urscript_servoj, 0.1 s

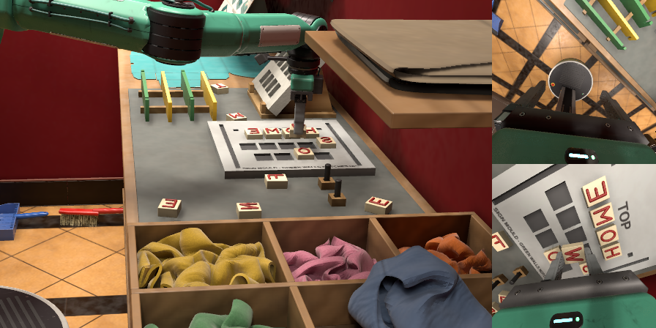R joints 82 49 -88 69 -93 83 -127, 701 -434 80, 0 1 -100, 55 83 1, 41. L joints 103 33 -79 132 109 -95 111, 359 83 284, 0 0 -100, 17 -99 0, 110. Torso joints 613. Base. Camera -250 -1805 636, 48 80 -37, 87 -50 4
servoj([1.4257, 0.8558, -1.5425, 1.1961, -1.6243, 1.4563, -2.2140]) # right
rq_move(160) # right
servoj([1.7890, 0.5672, -1.3875, 2.3043, 1.9087, -1.6641, 1.9372]) # left
rq_move(0) # left
set_torso([0.613])
set_base([0.000, 0.000, 0.0000])

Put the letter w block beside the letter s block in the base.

servoj([1.4242, 0.7829, -1.5429, 1.0798, -1.6276, 1.4486, -2.4488]) # right
rq_move(183) # right
servoj([1.7893, 0.5670, -1.3872, 2.3049, 1.9094, -1.6637, 1.9381]) # left
